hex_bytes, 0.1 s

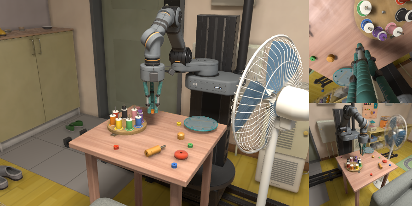R -8 455 1100, 0 100 0, -91 0 41, 19. Base. Camera 550, 0 36 93, 100 0 0

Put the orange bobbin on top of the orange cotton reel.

85891A7A5807801786E16800800800
